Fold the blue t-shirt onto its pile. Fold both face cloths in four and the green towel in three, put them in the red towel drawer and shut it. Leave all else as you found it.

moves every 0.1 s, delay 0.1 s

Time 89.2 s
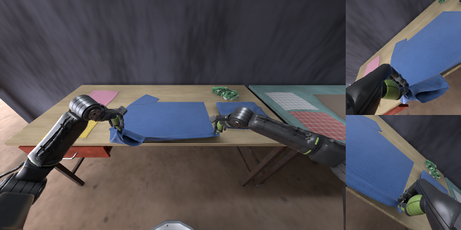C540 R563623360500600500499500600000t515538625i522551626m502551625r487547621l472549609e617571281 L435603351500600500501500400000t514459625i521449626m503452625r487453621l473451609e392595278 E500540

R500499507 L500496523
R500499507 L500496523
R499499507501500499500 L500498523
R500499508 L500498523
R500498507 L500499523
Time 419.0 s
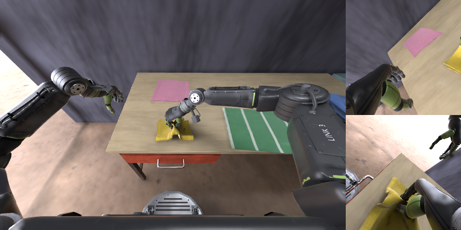C549 R501625340500600500400500499004t516531625i522550625m508550627r487547622l472549609e587554308 L432597349500600501484501401060t515491624i521416625m504416625r487416622l472413609e379574272 E500549

R497477499
R495478499
R494479499
R493478499
R492480499
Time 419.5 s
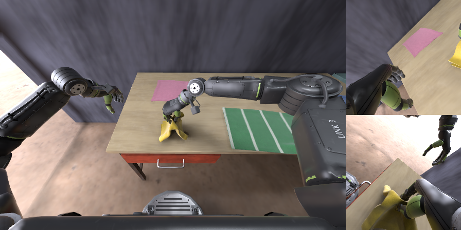C549 R497612340500600499400500499004t516531625i522550625m508550627r487547622l472549609e585547308 L432597349500600501484501401060t515491624i521416625m504416625r487416622l472413609e379574272 E500549

R490482499
R488484499500500504500
R486487499500500509500e500502500
R485491499500500511500e501507500
R483492499500500511500e500514501
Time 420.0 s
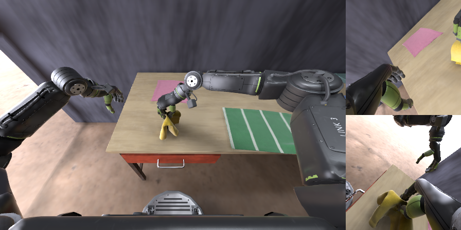C549 R489605340488599499401488499004t517532625i522550626m508550627r487547622l472549609e584547309 L432597349500600501484501401060t515491624i521416625m504416625r487416622l472413609e379574272 E500549

R484494499500500511500e500516501
R486495499500500509500
R490496499500500507500
R493497498500500505500
R497498498500501503500
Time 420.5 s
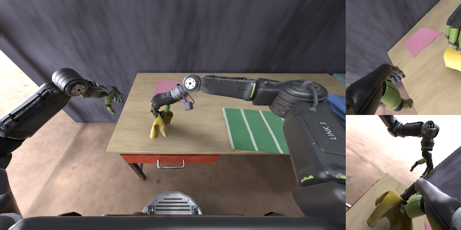C549 R482604340475597499403475499004t517532625i522550626m508551628r487547622l472549609e583553309 L432598349500600501484501401060t515491624i521416625m504416625r487416622l472413609e379574272 E500549

hold
Rm497486492
hold
hold
hold
